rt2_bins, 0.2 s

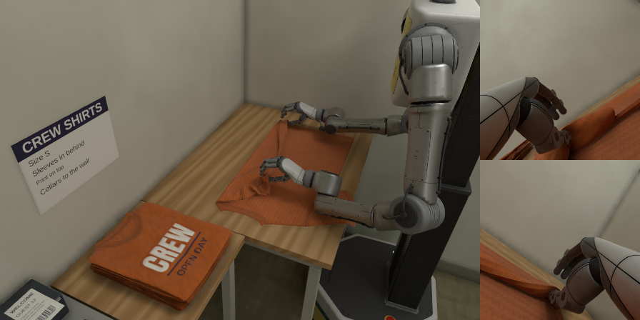R 540 -297 43, 75 -4 -66, 66 -4 75, 30, tips 15 28 134, 25 73 135, 7 75 135, -11 71 132. L 478 174 60, 79 -4 -61, -61 4 -79, 29, tips 15 -28 134, 26 -74 136, 7 -73 135, -11 -70 131. Base. Camera 172 1205 854, 31 -76 -56, -93 -37 0

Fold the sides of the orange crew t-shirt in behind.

0 126 128 128 128 130 128 172 128 130 129 128 127 128 128 127 128 128 130 128 126 128 128 128 129 129 173 128 127 128 128 130 128 128 128 128 128 126 128 128 128 128
